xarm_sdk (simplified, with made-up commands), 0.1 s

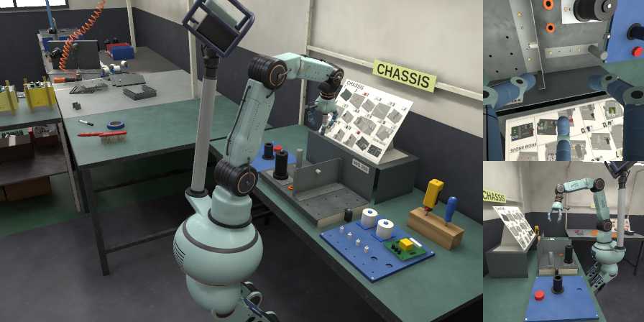R 455 157 331, 11 24 -96, 51 82 26, 73, tips 0 -47 147, 37 21 147, -38 22 147. Base. Camera -565 -1111 961, 40 80 -45, 90 -45 0
arm.set_servo_cartesian([454.7, 157.0, 330.8, 164.8, -1.5, 148.6])
arm.set_gripper_position(436)
arm.move_thumb(0.0, -47.2, 146.5)
arm.move_index(37.0, 21.0, 146.5)
arm.move_middle(-37.6, 21.7, 146.6)
base.move(0.0, 0.0, 0.0)

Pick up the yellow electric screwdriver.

arm.set_servo_cartesian([473.1, 105.6, 321.8, 163.8, -1.2, 143.1])
arm.set_gripper_position(377)
arm.move_thumb(0.0, -43.2, 146.5)
arm.move_index(29.0, 17.0, 145.5)
arm.move_middle(-29.6, 16.7, 145.6)
base.move(0.0, -0.1, 0.0)
